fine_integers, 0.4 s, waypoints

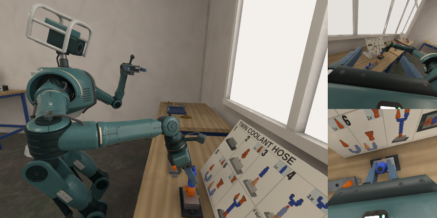R 521 -510 104, 44 -14 -89, -32 -95 0, 25. L 409 130 461, 30 -95 -7, -95 -30 4, 110. Base. Camera 285 -912 455, 28 93 -24, 96 -28 3
52061,-50990,10450,29424,-4818,7228,2549,40868,13032,46075,15035,-10548,13575,11000,0,0,0

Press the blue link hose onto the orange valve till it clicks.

52060,-50979,8748,29428,-4745,7236,0,40904,12998,46085,15035,-10548,13574,11000,-40,8,1
